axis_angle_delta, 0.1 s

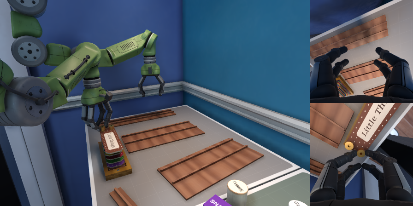R 240 98 97, 0 0 -100, -80 -60 0, 16, tips 18 -16 146, 18 16 146, -18 8 144, -18 -7 144. L 515 288 139, 0 0 -100, 94 -35 0, 67, tips 18 42 147, 18 -42 146, -18 -42 147, -18 42 147. Base. Camera 241 -589 386, 30 90 -31, 94 -33 -5

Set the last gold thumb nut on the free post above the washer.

right position: -0.1 -0.1 0.0; rotation: -0.01 0.02 1.00 4.1; gripper: 1.8; thumb: 0.0 -0.2 0.0; index: 0.0 0.1 0.0; middle: 0.0 0.2 0.0; ring: 0.0 -0.2 0.0
left position: 0.0 0.0 0.0; gripper: 6.8; thumb: 0.0 0.0 0.0; index: 0.0 0.0 0.0; middle: 0.0 0.0 0.0; ring: 0.0 0.0 -0.1
